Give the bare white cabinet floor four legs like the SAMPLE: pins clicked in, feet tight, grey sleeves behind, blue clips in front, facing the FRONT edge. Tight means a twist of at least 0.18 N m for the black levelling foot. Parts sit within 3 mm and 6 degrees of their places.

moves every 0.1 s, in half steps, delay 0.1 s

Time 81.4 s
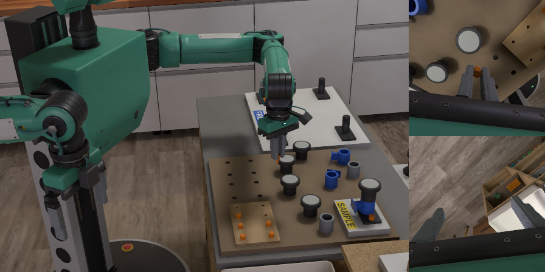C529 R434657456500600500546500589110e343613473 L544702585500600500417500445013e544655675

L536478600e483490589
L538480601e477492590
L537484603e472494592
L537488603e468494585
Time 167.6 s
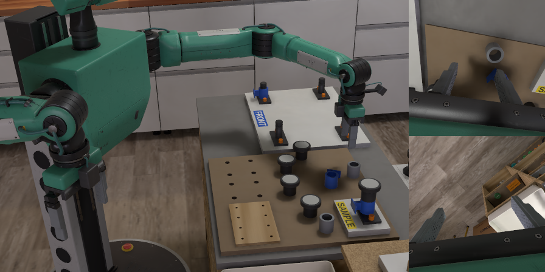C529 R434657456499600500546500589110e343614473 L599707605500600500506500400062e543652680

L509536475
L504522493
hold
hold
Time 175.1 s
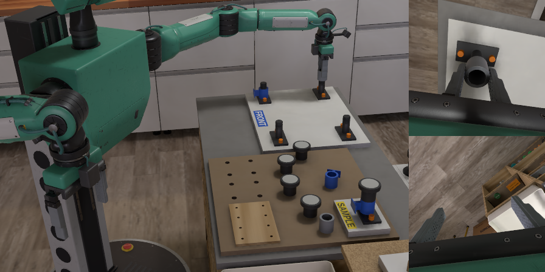C529 R434657456499600500546500589110e343614472 L605710743500600500506500400037e512651740

L497522501
L497546501
L498554499
L498550499
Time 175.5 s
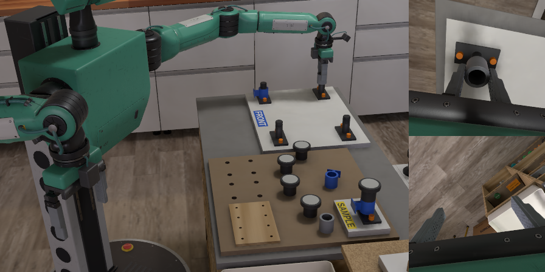C529 R434657456500600500546500589110e343614472 L605715743500600500506500400037e512652740

L498536499
L498520499
hold
hold
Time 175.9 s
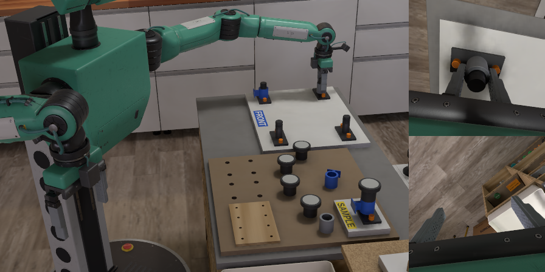C529 R434657456499600500546500589110e343614472 L605724743500600500506500400037e513654739

hold
L497496501500500500525
L498494499
L498494499
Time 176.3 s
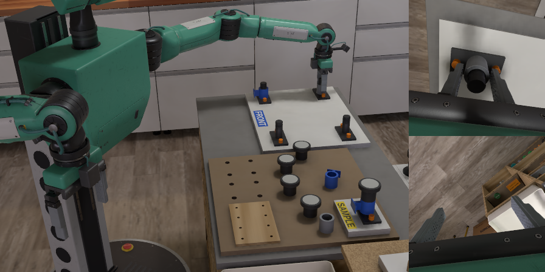C529 R434657456499600500546500589110e343614472 L605724743500600500506500400056e513654739

L497492501
L497476501
L498454499
L498428495
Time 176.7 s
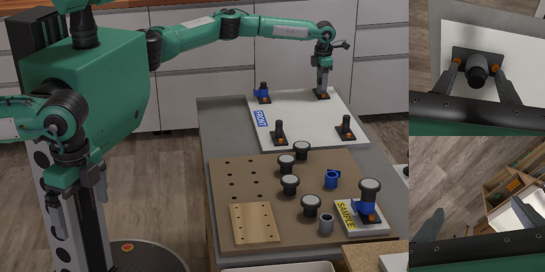C529 R434657456499600500546500589110e343614472 L605720743500600500506500400062e513654739

L495410488500502500500
L491404470500504500500
L490412449500506500500
L485442423500506500500
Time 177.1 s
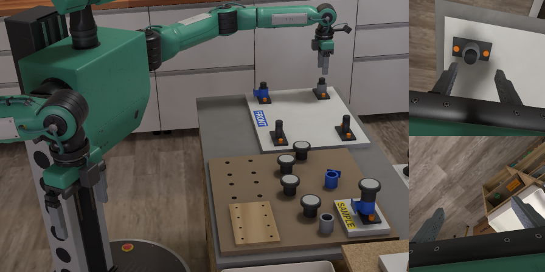C529 R434657456499600500546500589110e343614472 L604702738500600500504500400062e511650741

L481472402500504500500
Re503500499 L478492392500504500500e504494497
L479498390499506502500e509494491
L479498390497506501500e515498485
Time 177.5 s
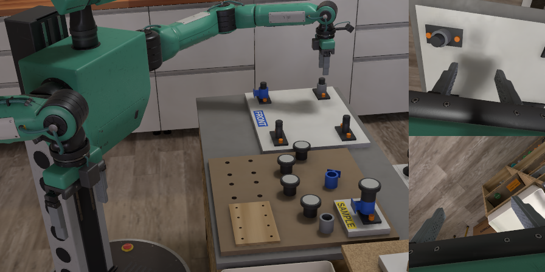C529 R434657456499600500546500589110e343614472 L600696717500600501500501400062e510649742

L479500390497504501500e519500483
L478498392500504500500
L478498392500504500500
L480498393497504501500
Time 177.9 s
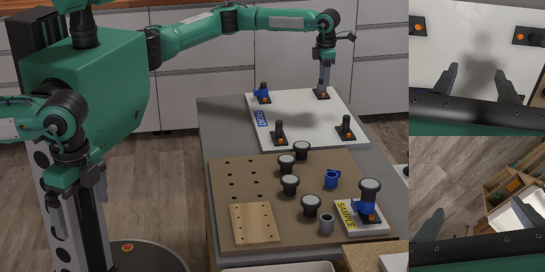C529 R434657456499600500546500589110e343614472 L596696693500600501497501400062e514648738

L480498393497506501500
L480498393500506500500
L478498392500504500500e537496454
L478498392500504500500e538494448
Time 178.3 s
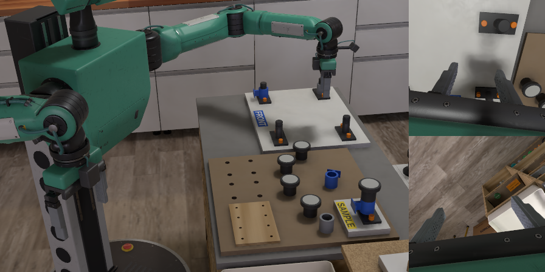C529 R434657456499600500546500589110e343614472 L592696669500600500493500400062e521649731

L480498393498506499500e540498444
L480500393497506501500e541500438
L480500393499504502500
L480498393500504500500
